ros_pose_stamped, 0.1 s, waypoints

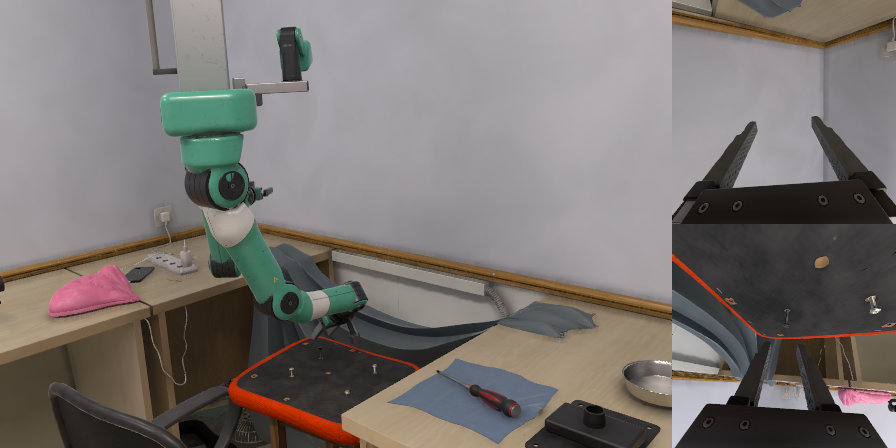R 265 148 717, -19 72 -67, -96 -27 -2, 37. L 172 674 1049, 34 94 -7, -94 34 0, 80. Base. Camera -53 -1433 1399, 22 95 -22, 97 -24 -5
right_pose: {position: {x: 0.2648, y: 0.1484, z: 0.7171}, orientation: {x: -0.731, y: 0.547, z: 0.320, w: 0.254}}
right_gripper: {position: 0.0373}
left_pose: {position: {x: 0.1723, y: 0.6739, z: 1.0494}, orientation: {x: -0.421, y: 0.600, z: 0.390, w: 0.558}}
left_gripper: {position: 0.0800}
base: {forward: 0.0000, left: 0.0000, turn_left: 0.000}

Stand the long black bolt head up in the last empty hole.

right_pose: {position: {x: 0.2648, y: 0.1461, z: 0.7490}, orientation: {x: -0.730, y: 0.547, z: 0.322, w: 0.253}}
left_pose: {position: {x: 0.1723, y: 0.6738, z: 1.0498}, orientation: {x: -0.421, y: 0.600, z: 0.390, w: 0.558}}
base: {forward: -0.0001, left: 0.0002, turn_left: 0.000}
